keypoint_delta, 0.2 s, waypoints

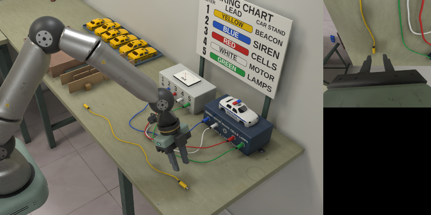R 58 842 775, 27 93 -26, 70 0 71, 34. Camera 919, 0 62 78, 100 0 0

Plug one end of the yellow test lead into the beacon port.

R493503495493501498497502493
